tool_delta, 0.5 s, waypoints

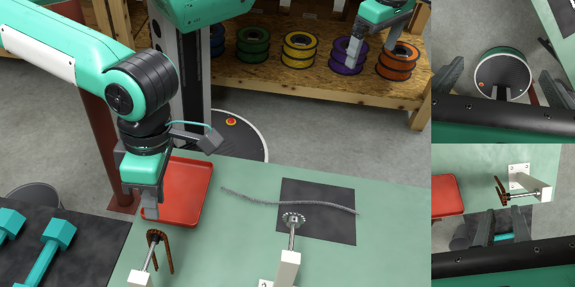R -96 503 334, -2 99 -17, -11 -17 -98, 24. L 329 478 698, 0 100 0, -84 0 -54, 110. Camera 1548, 0 74 67, 100 0 0

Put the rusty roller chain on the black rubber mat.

R505504504499500511500 L500500500500500500500
